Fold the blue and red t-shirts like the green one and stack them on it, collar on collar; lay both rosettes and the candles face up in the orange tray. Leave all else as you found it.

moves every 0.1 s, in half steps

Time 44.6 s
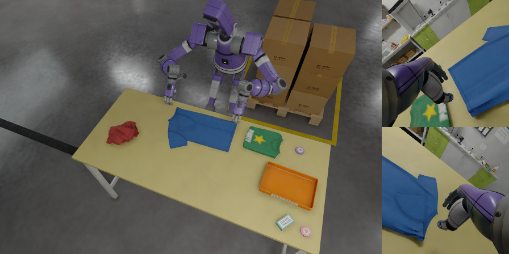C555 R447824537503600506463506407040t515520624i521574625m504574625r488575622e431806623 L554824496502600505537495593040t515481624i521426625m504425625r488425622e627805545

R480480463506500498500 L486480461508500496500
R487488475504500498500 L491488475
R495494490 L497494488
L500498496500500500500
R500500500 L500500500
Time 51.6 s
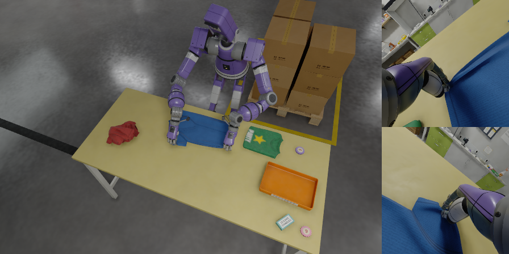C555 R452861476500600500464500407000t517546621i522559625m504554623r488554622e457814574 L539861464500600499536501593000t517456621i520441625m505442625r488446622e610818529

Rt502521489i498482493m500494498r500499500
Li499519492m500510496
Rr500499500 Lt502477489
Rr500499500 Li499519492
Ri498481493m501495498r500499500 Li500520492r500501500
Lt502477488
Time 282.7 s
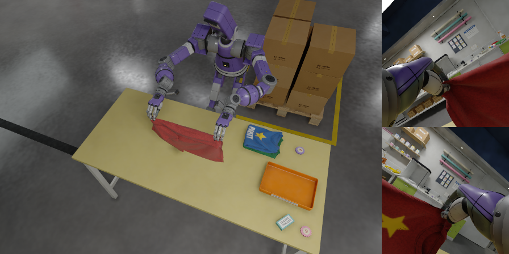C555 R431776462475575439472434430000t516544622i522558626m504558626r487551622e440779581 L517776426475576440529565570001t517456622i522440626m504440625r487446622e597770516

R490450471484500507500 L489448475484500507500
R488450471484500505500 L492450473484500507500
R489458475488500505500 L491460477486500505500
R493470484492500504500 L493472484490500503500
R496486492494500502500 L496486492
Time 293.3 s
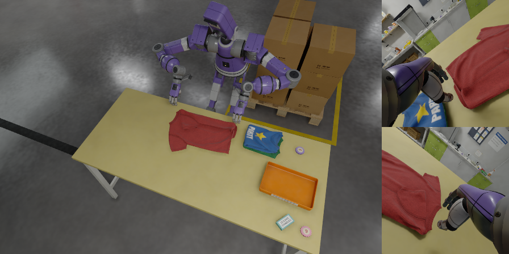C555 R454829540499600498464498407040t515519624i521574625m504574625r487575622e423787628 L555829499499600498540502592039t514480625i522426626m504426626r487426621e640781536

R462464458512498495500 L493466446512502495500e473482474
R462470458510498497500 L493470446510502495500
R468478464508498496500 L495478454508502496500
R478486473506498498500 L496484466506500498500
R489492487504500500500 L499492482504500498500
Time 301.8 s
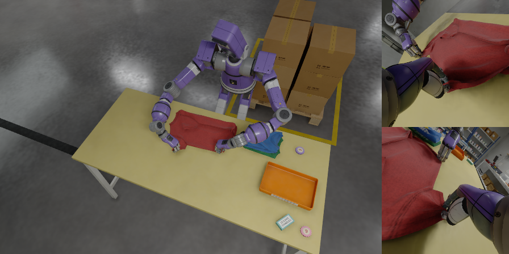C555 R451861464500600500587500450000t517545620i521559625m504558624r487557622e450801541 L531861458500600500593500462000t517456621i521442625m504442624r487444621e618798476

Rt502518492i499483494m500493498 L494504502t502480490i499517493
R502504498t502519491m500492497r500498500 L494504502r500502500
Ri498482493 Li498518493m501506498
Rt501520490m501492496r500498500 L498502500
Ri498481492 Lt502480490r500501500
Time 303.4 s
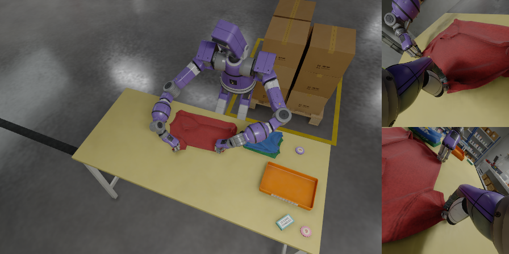C555 R452860464500600500587500450000t516545620i519559625m504557624r487553622e449801542 L530860458500600500593500462000t514454621i519441626m504445624r487449621e617798475

R509470521496500504500 L504484506496500502500
R510464527496500504500 L503480510496500502500
R510464529494502502500 L505480510494500502500
R512468531494500502500 L503482510494500502500
R512468531494500502500 L505482510494500502500
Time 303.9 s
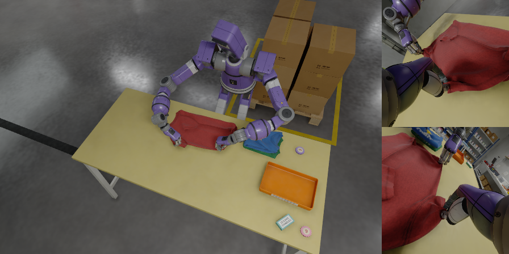C555 R454852471497600495586500450000t516545620i519559625m504557624r487553622e442800554 L531856460498600495592500462000t514454621i519441626m504445624r487449621e621796476

R514468531496500502500 L505484512494500504500
R514470533496500502500 L505486514494500504500
R514470533494500504500 L505486514494500504500
R512470533494500504500 L505486514494500504500
R514470533494500504500 L505486514494500504500
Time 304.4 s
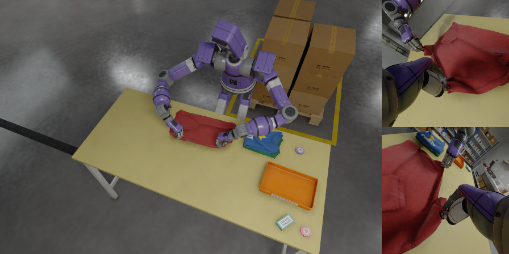C555 R458843479493599490586501449000t516545620i519559625m504557624r487553622e437796566 L532852463495599489592500462000t514454621i519441626m504445624r487449621e626795477

R514474533494500502500e483478543 L507488514494500502500
R514474535492500502500 L507488516492500502500
R514474537492498504500 L507488518492500504500
R516478539494498504500 L507490518492500504500
R516482539494500504500t503520490 L507494516492500504500
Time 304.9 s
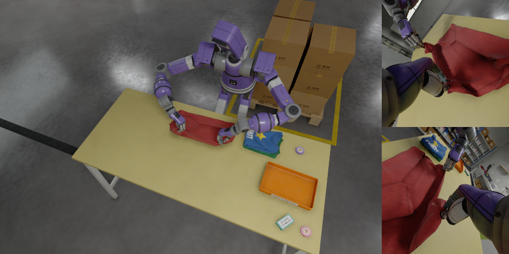C555 R461836488490598483587500450000t516545620i519559625m504557624r487553622e433791578 L534849467493598482593500462000t514454621i519441626m504445624r487449621e631793478

R518486541492500504500 L507496516492500504500
R518488543492500506500 L509496519492500504500e518492507
R517494545492500504500 L509498521492500504500
R518500543492500504500 L507500520492500504500
R518506543492500504500 L507504518492500504500
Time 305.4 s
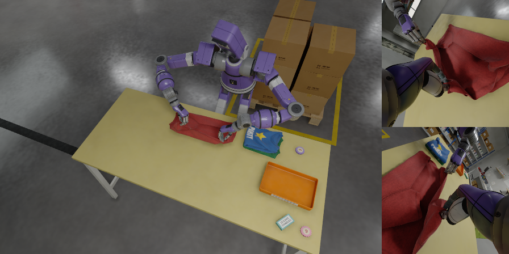C555 R466834499486596476586500450000t516545620i519559625m504557624r487553622e432784591 L536848472489596474593500462000t514454621i519441626m504445624r487449621e635792480

R518508543494500504500 L509504519492500504500
R518510543494500504500 L509504519492500504500
R516510541492500504500 L507506518492500504500
R516512541492500504500 L507506518492500504500
R518514543494498504500 L507506518492500504500
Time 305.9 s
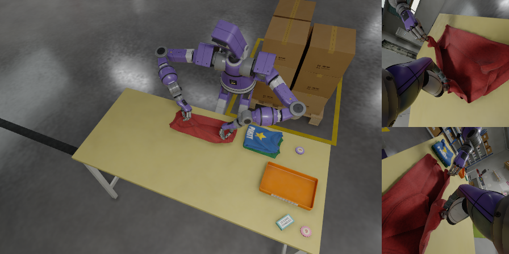C555 R470836510482593469586500449000t516545620i519559625m504557624r487553622e433774603 L537849477486593467593500462000t514454621i519441626m504445624r487449621e639794483

R518514541494498504500 L509508519492500504500
R518516541494500504500 L507510518492500502500
R516518539494500504500 L507510518492500502500
R516522539494500506500 L507508516492500504500
R516526537494500504500 L507510516494500504500
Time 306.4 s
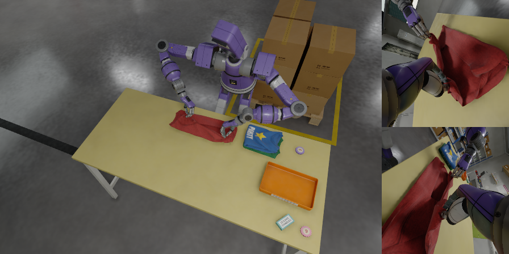C555 R474841520478590463586500450000t516545620i519559625m504557624r487553622e435765609 L539851481484590460593500462000t514454621i519442625m504445624r487449621e642796487

R516528535494500504500 L507512514494500502500
R512530531494500504500 L505512514494500502500
R510534529496500502500 L503512512494500504500
R510536529496500502500 L503514512
R511538525496500504500 L505516510496500502500
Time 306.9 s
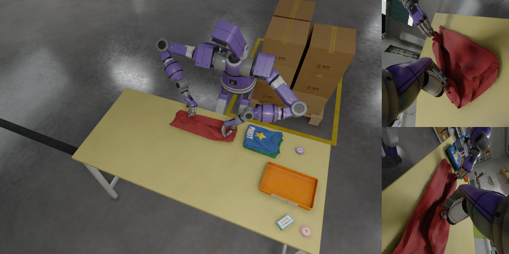C555 R478849528476588459586500450000t516545620i519559625m504557624r487553622e436764611 L541854484482588456593500462000t514454621i519442625m504445624r487449621e644799490

R511534521496500504500 L505514510
R507528516 L504510508496500502500
R503518510 L502506504
R502508504
L500502500
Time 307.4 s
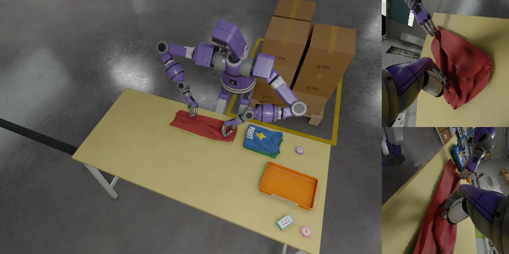C555 R479855532475587457586500450000t516545620i519559625m504557624r487553622e436768612 L541856486481586453593500462000t514454621i519442625m504445624r487449621e645801491

hold
hold
hold
R500500500498500500500
Rt502516493i501483494m500493497 Lt504480490i501520492
R498500502t502513495i501485495m500494498 L504500500t503490497i501513496m500503499r500498500
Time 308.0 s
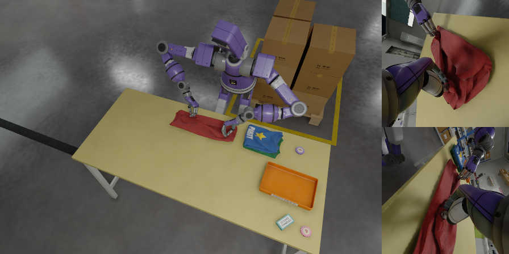C555 R479855532475587457586500450000t516545621i519559625m504557624r487553622e436768612 L541856486481586454593500462000t514454621i519442626m504445624r487449621e645801491

Rt501511496i501486495m500495498 L506500500t501505502i502503499m500498501r500493500
R500500504t500504499i501491497m501498499r500503500 L508500500t500511503i501499500m500496501r500492500
R500500504t499492502i501499499m501503500r500508500 L506500500t500514503i501497500m500494501r500492500
Rt499488503i501502500m500505500r500508500 L506500500t500511502i501495500
R498500502t498486503i500504500m500505500r500507500 L506502502i500497500m500497500r500497500
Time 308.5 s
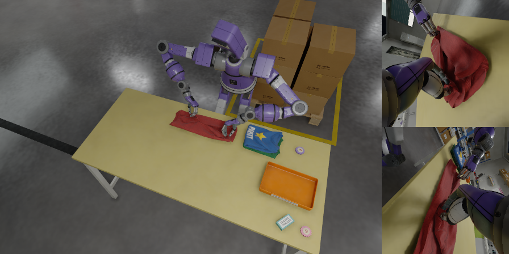C555 R479855532475586457586500450006t516538623i521559625m504560625r487559622e437767612 L543856486481586453593500462014t515468625i521439626m504439626r487439621e646800492

Rt499490501i500506500m500505500r500505500 L506502502t500503500i500497500m500497500r500497500
R500500502r500504500 L506500500i500497500m500497500r500497500
R500500504t500496500i500504500m500504500r500504500 L506500500t500503500i500496500m500496500r500496500
Rt500497500i500504500m500504500r500504500 L508500500
R500500502t500496500i500504500m500504500r500504500 L508500500t500504500i500496500m500496500r500496500
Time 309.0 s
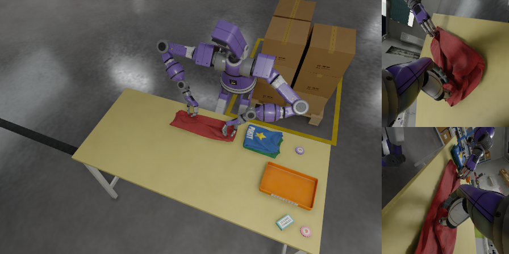C555 R479855533475586457586500450024t515527624i521566625m504566625r487567622e437766613 L545857486481586453593500462023t515472625i521434626m504434625r487434621e648799493

R500500502t500496500i500504500m500504500r500504500 L506500500
Rt501496500i500504500m500504500r500504500 L506500502t500505500i500495500m500495500r500495500
R498496502502500500500t501497500r500503500 L506496502502500498500t500503500i500498500m500498500r500497500
R496486500508500496500 L504484504508500496500t500503500i500498500m500497500r500497500
R494476500512500493500t500498500i500501500m500501500r500502500 L502472506514500495500i500498500
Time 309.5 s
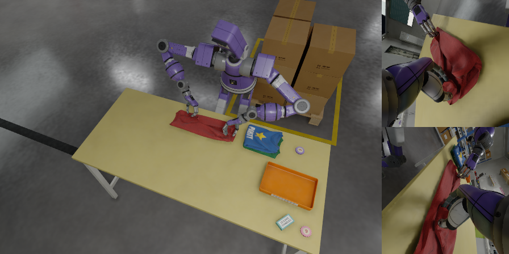C555 R478854534476588459586500449034t515523624i521571625m504572625r487572622e437765613 L546855487482588456593500462033t514477625i521429626m504429626r487428621e649797493

R494468498517500491500r500501500e499462486 L502464504516500493500
R492462496517500489500 L502460502518500493500
R492458492517500489500t500499500i500501500m500501500r500501500 L500458500518500493500t501502500i500499500m500499500r500499500
R489456487519502489500e502448472 L496454494521498491500
R487454483519504489500t500499500i500501500m500501500e503468488 L493452488521496491500e482470473
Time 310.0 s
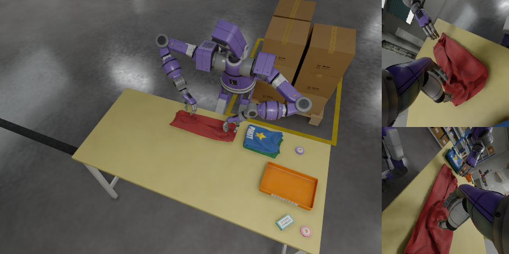C555 R476844533483595473586501449037t515521624i521573625m504573625r487574622e437752607 L547845488488595470593500463037t515479625i521427626m504427626r487427621e647791489

R479452477519504489500e502490502 L489452481521494491500m500499500r501499500
R474452472519506487500t500499500i500501500m500501500e500512504 L487452475520492493500i500499500
R470456468517508487500e496528504 L484452471520490493500r500499500
R466456464515510489500e492534498 L482454465518490493500
R462460462513510491500 L480458461514488495500
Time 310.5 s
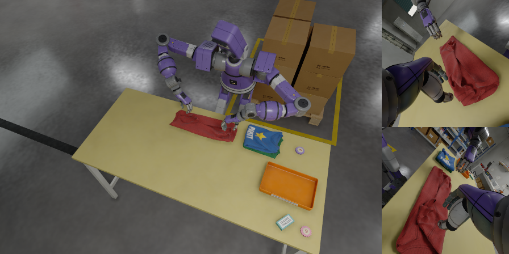C555 R470832526492599489583500445039t515520624i521574625m504574625r487574622e436755608 L543833482496599487595500469038t515480625i521426626m504426626r487426621e641785482

R460466462513510491500t500499500r500501500 L480464459512488497500t500501500
R458470460510510493500 L479468455512486497500
R456472459508512494500 L477470453510486499500
R456476457506512494500 L475474450508486498500
R458478460506512496500 L477478451506488498500
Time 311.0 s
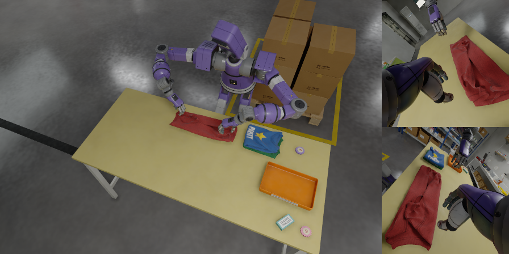C555 R459824516499600498578500437040t515519624i521574625m504574625r487575622e433775603 L538824471500600497598500481039t515480625i521426626m504426626r487426621e633783477

R466482466504510498500 L480482459504488498500
R475488475502506500500 L486488469502490500500
R487494485 L491494481
hold
hold
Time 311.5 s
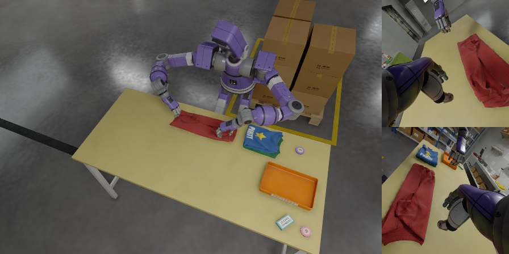C555 R453821510500600500574500433040t515519624i521574625m504574625r487575622e433785596 L534821464500600500599500487039t515480625i521426626m504426626r487426621e629782475

L502500500500500500500
hold
L500500500
B498502500
B496507500
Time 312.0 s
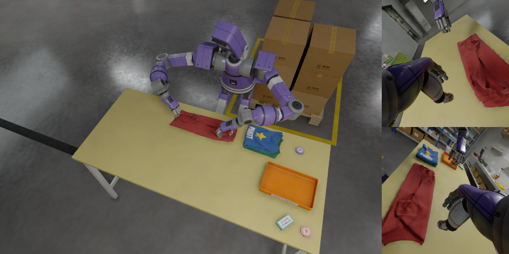C555 R454822510500600500574500433040t515519624i521574625m504574625r487575622e434785596 L535821464500600500599500488039t515480625i521426626m504426626r487426621e629782475

B494513500
B491518500
B489523500
B486527500
B484531499
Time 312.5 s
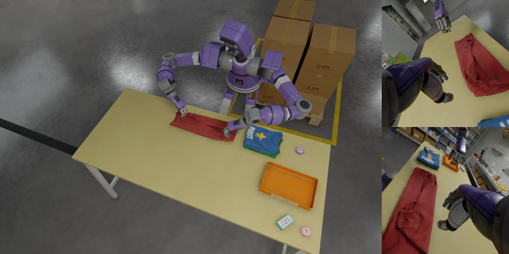C555 R466821511500600500574500433040t515519624i521574625m504574625r487575622e445785597 L547821465500600500599500487039t515480625i521426626m504426626r487426621e640782476

B483533499
B483536500
B482537500
B481538500
B480538499
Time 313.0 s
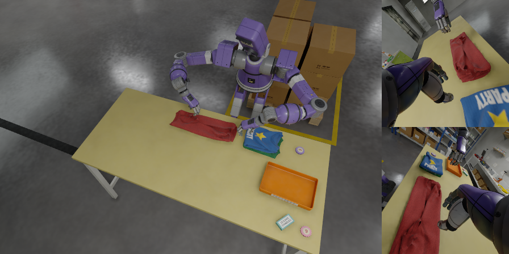C555 R488821513500600500574500433040t515519624i521574625m504574625r487575622e466785599 L569821466500600500599500487039t515480625i521426626m504426626r487426621e661782477

B481537499
B483534500
B485532500
B486529500
B487525500
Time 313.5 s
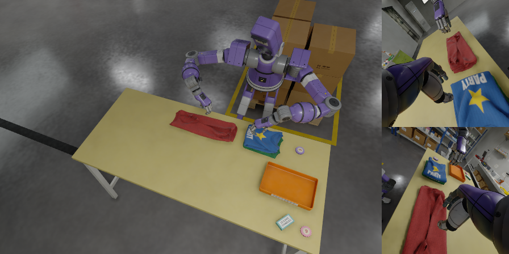C555 R507821514500600500574500433040t515519624i521574625m504574625r487575622e485785601 L588821468500600500599500487039t515480625i521426626m504426626r487426621e681782478

B489520500
B493515500
B496510500
hold
hold
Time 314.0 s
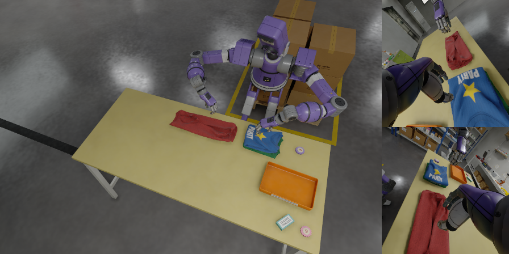C555 R513821515499600500574500433040t515519624i521574625m504574625r487575622e493785601 L594821468500600500599500487039t515480625i521426626m504426626r487426621e689782479

hold
hold
hold
R514500499500496500500 L488502501500502500500
R526502498500492500500 L472502502500504500500
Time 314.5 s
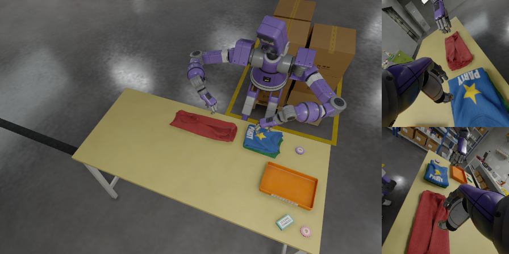C555 R515821515500600500575500434040t515519624i521574625m504574625r487575622e493786601 L592822468500600500599500486039t515480625i521426626m504426626r487426621e688782479

R540506496500490500500 L456506503500506500500
R550510495500486500500 L444508505500508500500
R554512493500484500500 L440512507500510500500
R554516493500484500500 L438516506500510500500
R554518493500486498500 L439520509500510500500
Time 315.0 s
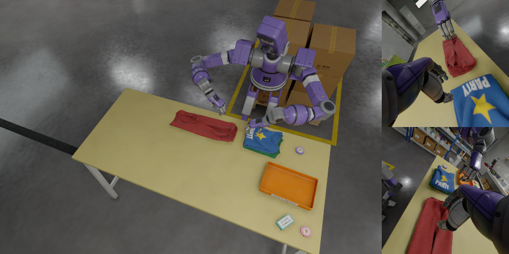C555 R528825513499600500583500445040t515519624i521574625m504574625r487575622e494792595 L577825470501600500598500478039t515480625i521426626m504426626r487426621e674785475

R554520493500486498500 L439522509500508502500
R551522491500488500500 L443522511500508502500e446506495
R551526491500488500500 L443524513500508500500
R547528491500488500500 L443526513498508500500
R543530490500490500500 L447532515498508500500
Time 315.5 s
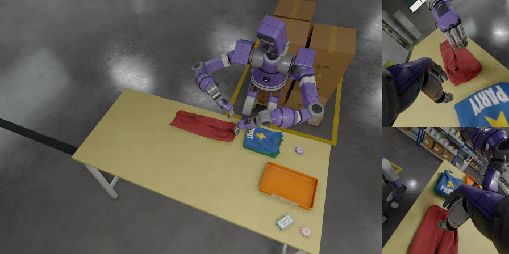C555 R541831511500600500589500454040t515519624i521574625m504574625r487575622e497800587 L562831473501600500596499471039t515480625i521426626m504426626r487426621e658788474

R541534490500492500500 L449532517500508502500
R541538490500492500500 L451536517500508502500
R537540490500492500500 L455542515500506500500
R533544490500494498500t500501500r500499500 L457546516500506500500t500499500
R529548492498494498500 L459548516500506502500
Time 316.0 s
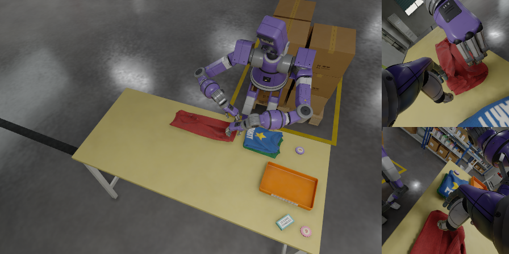C555 R551842508500600501592500460039t515520624i521574625m504574625r487574622e501808582 L550842477500600501594500465039t515480625i521426626m504426626r487426621e645793476

R527548492498496500500 L463548514498506502500
R520538493500496500500 L471538510
R514530495500498500500 L479530509500502500500
R506516496 L488516503
hold
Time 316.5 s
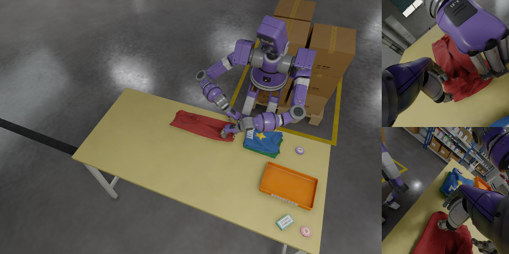C555 R554849507500600500593500462039t515520624i521574625m504574625r487574622e504813580 L544850479500600500593500462038t515480625i521426626m504426626r487426621e638798479

hold
hold
R500504500 L500504500
R498510500 L500510500
R498516500 L500516502
R498520500 L500518500
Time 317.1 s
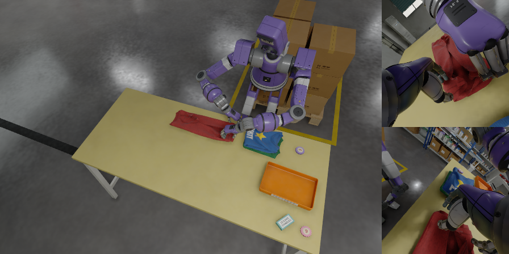C555 R554851507500600500593500462039t515520624i521574625m504574625r487574622e504814581 L544851479500600500593500462038t515480625i521426626m504426626r487426621e638799480

R498520500 L500520500e498502502
R498520500 L498522500
R498522500 L498522500
R498522500 L500522500
R498522500 L500522500
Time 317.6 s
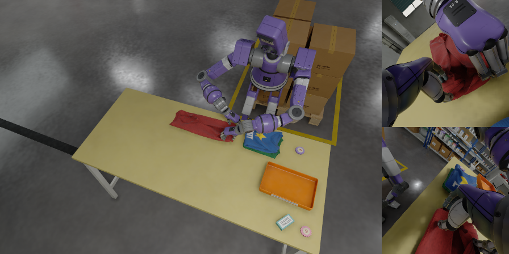C555 R554857507500600500593500462039t515520624i521574625m504574625r487574622e505815582 L544857479500600500593500462038t515480625i521426626m504426626r487426621e637800481

R498520500 L498520500
R500516500 L498516500
R500512500 L500512500
R498508500 L500508500
hold
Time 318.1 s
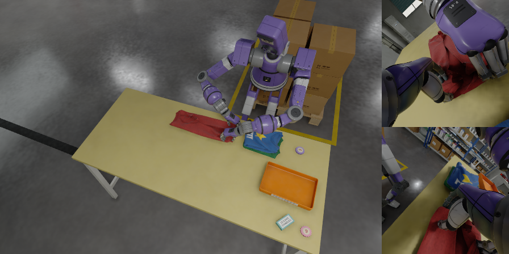C555 R554860507500600500593500462038t515521624i521574625m504574625r487574622e506816582 L543860479499600500593501462038t515480625i521427626m504427625r487426621e636802482

hold
R500504500t500501500i500498500m500498500r500498500 Lt500499500i500501500r500502500
Rt500504500m500499500r500495500 Lt500494499i500503499m500501500r500507500
Rt501514498i500493499m500496499 Lt500490498i500505499m500502500
Rt502523494i499488497m500494498 Lt500490498i500505499m500502500
R500504500t502524493i499487497m500492498r500497500 Lt500491498i500505499m500503499r500502500
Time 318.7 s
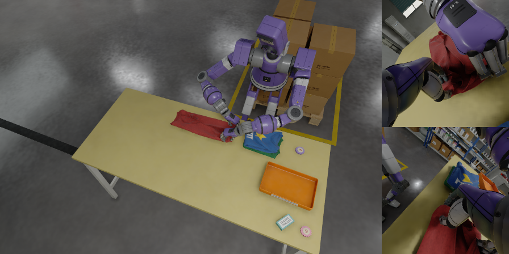C555 R553860507500600500593500462015t516536621i521564623m504568624r487569622e506816582 L543860479499600500593501462024t515470623i521431624m504429624r487432621e636802482

Rt501515495m500494499r500496500 Lt501490498i499507499m500504500r500502500
Rt500502500i500497500m500497500r500495500 Lt501493498
Rt500497502m500499501r500495500 Lt500494498i500505499m500503500r500502500
Rt500495503i500500501 Lt500497500i500504500m500503500r500503500
Rr500497500
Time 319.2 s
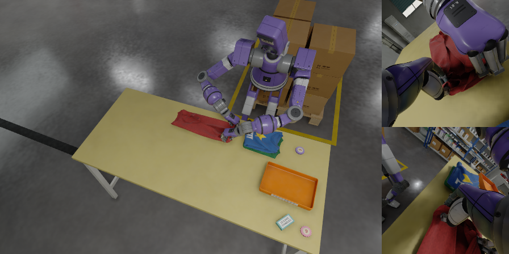C555 R554861507500600500593500462010t516539621i520562624m504564624r487563622e506816582 L543860479499600500593501462010t516461621i521438624m504434624r487436621e636802482

Rt499496502m500499501r500497500 Lt500497500i500503500m500503500r500503500
Rt499498501i500499500 Lt500495499i500505499m500504500r500503500
Rt500502500i500497500m500498500
Rt500504499i500495499m500497499r500498500 Lt500493498i500505499m500503500r500503500
Rt501510497i500492498m500495499 Lt500492498i500506499m500503500
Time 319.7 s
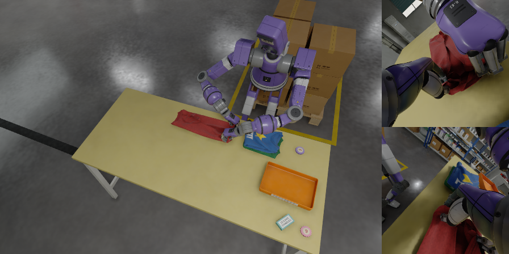C555 R554860507500600500593500462007t516539622i520560624m504562624r487560622e506816582 L543860479499600500593501462004t516459621i521440624m504439624r487440621e636802482

Rt501513495i500491497m500495498r500498499 Lt501490497i500508498m500504500r500502500
Rt502516493i500489496m500495498 Lt501487495i499510497m500505499r500502500
Rt502518492i500488496m500494498r500498500 Lt502484493i499512496m501506498r500503500
Rt502520491i499486495m500494498
Rt503521490i499485495m500493498r500498500 Lt502481491i500514495m500506498r500502500
Rt503522489i499485494m501492497 Lt502478489i500516494m500506498
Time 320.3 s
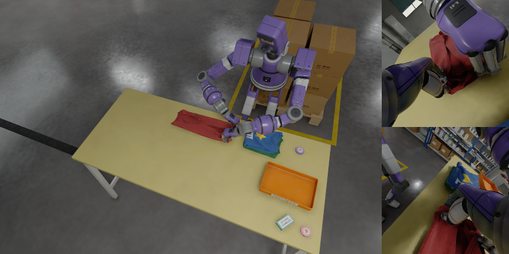C555 R554860507500600500593500462002t516542621i520558624m504559624r487557622e506816582 L543860479499600500593501462001t516458622i521441625m504442624r487444621e636802482

Ri500484494r500498500 Lt502477489m500507498r500501500
Rt503523489m501492497r500498500 Li498517493r500502500
Lt502476488m501507497
Ri498483493m500491497r500498500 Li499518493m501508497
Lt503476488i500518493r500501500
Rt503524488
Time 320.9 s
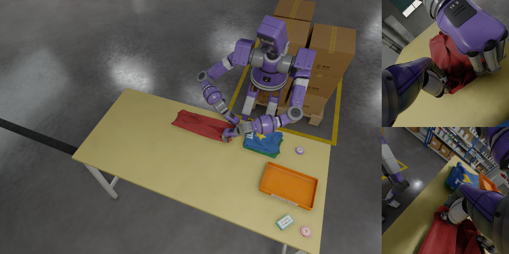C555 R554860507500600500593500462001t516542622i520558625m504558625r487554622e506816582 L543860479499600500593501462000t517458622i522442625m505443624r487446621e636802482

Lt502475488r500501500
Li499518493
Ri500482493 Lr500501500
Rm500491496 Li499519492m500508496
Lt502474487r500501500
Rr501499500
R498500500 L502502500
R500490498 L502494498
R500476498m501491496 L502480498
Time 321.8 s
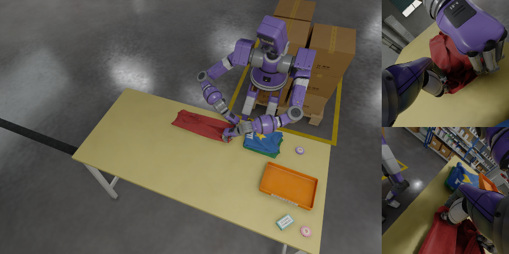C555 R554860507500600500593500462001t515542622i520558625m503558625r488553622e506816582 L544860479500600500593500462000t516457623i521442625m504443624r487447622e637802482

R502460498t504525488 L504462498
R506450498 L506450498
R508446498 L508446498
R510446497r500499500 L510446497
R512448497i500481492m501490496 L512448495e515470483
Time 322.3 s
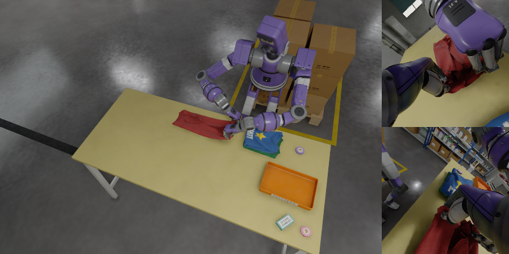C555 R555847506500600500593500462001t515542622i520558625m504558625r488553622e504813579 L545847479500600500593500462000t516457623i521442625m504443624r487447622e639797479

R518450495 L514450495
R520450495 L518450493
R520450495t504526487 L520450493
R524454495 L522452493
R524458495 L522456493
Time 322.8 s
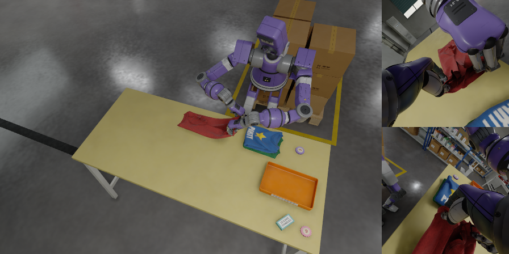C555 R560834505500600500593500462001t515542622i518558625m504557625r488552622e504811572 L550834477500600500593500462000t516457623i521442625m504443624r487448622e644790475

R520464497 L520464495
R514476497 L514476495
R506490498
hold
hold
